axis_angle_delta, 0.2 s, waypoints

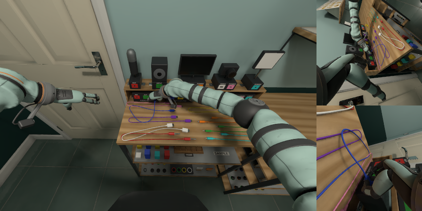R 626 23 858, 44 3 -90, 4 100 5, 3, tips 15 27 91, 16 49 92, 5 38 53. L 443 288 1025, 40 17 -90, -37 93 0, 81, tips 13 10 103, 18 -89 104, 3 -90 105. Base. Head 0 41. Camera 144 2 1363, 66 0 -75, 0 -100 0

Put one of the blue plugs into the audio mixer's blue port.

right position: 0.3 -0.1 0.0; rotation: 0.08 -0.84 -0.54 0.1; gripper: 0.0; thumb: 0.0 0.5 -0.2; index: 0.1 -0.6 -0.3; middle: 0.0 0.0 0.0
left position: 0.0 0.0 0.0
base: 0.0 0.0 0.0
